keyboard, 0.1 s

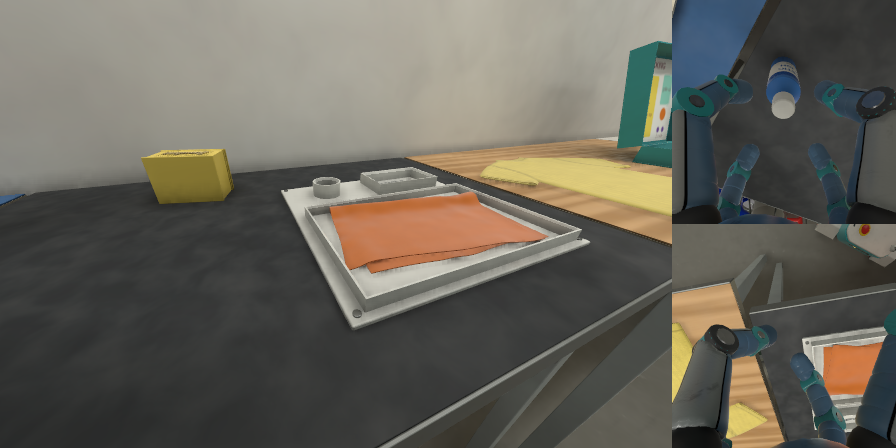R 386 -19 149, 0 100 -1, -84 0 55, 19, tips 0 -16 123, 96 0 109, 0 16 123, -95 0 110. L -481 10 223, 0 100 0, -19 0 98, 64, tips 0 38 123, 39 0 123, 0 -39 123, -39 0 123. Base. Head 12 29. Camera 164, 0 48 88, 100 0 0

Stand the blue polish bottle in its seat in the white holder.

L> d1 f12 s1 x8 thumb 0 -1 0 index -2 0 0 middle 0 2 0 ring 2 0 0
